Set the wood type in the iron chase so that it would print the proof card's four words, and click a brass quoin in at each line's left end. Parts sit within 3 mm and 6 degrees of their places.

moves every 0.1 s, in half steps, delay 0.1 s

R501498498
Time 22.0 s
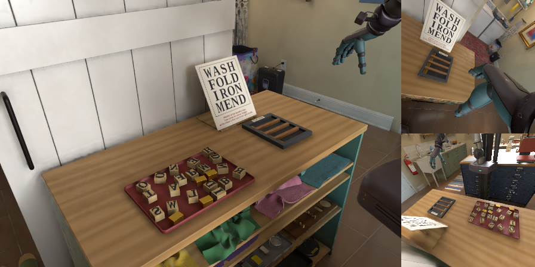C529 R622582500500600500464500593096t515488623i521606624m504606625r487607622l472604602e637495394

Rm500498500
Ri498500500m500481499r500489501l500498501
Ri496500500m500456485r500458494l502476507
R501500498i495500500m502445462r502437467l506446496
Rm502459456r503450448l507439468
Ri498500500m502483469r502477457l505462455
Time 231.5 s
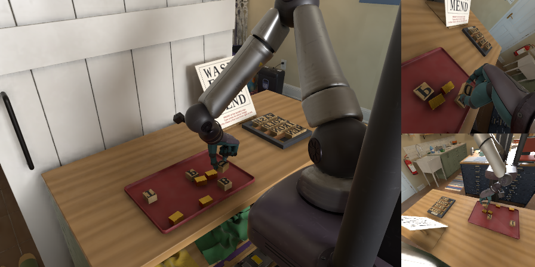C529 R514642453500600499558501582019t515523624i515569625m507545563r490542556l478542551e556526440

R628486609501430498500e640454442
R625494610501430498500e630466441
R626498611501430498500e621480444
R626500611500430500500e611492449
R626500611500430500500e597502457
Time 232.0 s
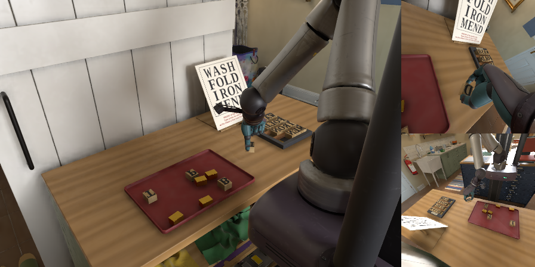C529 R539640476502600500513500599019t515523624i515569625m507545563r490542556l478542551e584517429

R629502611503430500500
R629512611503430500500
R625520610503432500500
R614528601502438501500
R598530585500446500500
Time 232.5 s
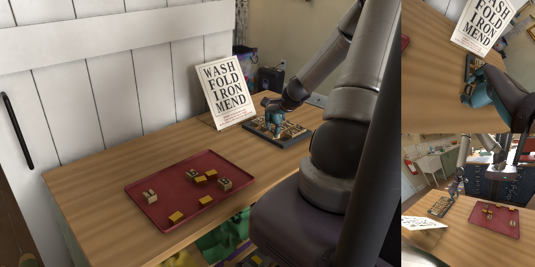C529 R565642499502600501465500594019t515523624i515569625m507545563r490542556l478542551e598519424

R576528565500460500500
R554520544501470498500
R531512525
hold
R503500503502498501500
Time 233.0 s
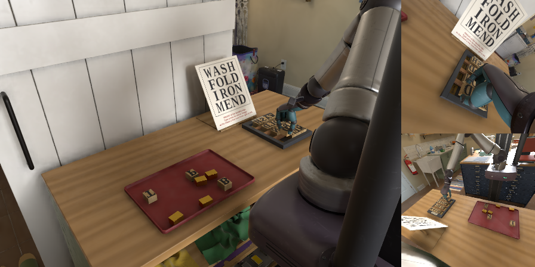C529 R578647511502600502443500582019t515523624i515569625m507545563r490542556l478542551e602528431

hold
hold
R500498497
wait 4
R498498496t499514497
hold
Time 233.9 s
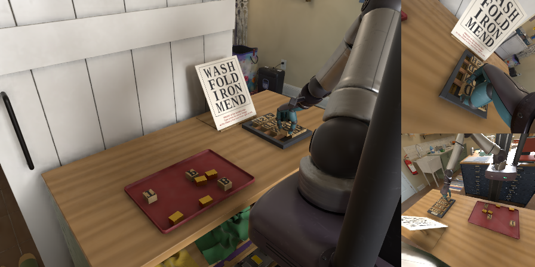C529 R579647511502600502442499582019t515523624i515569625m507545563r490542556l478542551e603529431

R497496497
hold
hold
R500498497t502514497
hold
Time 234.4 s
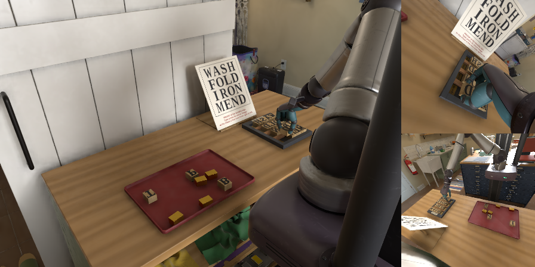C529 R578647511502600502442499582019t514523624i515569625m507545563r490542556l478542551e603529431

hold
hold
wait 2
R499506494506502505500
R498514493512504510500
R502520491516504513500
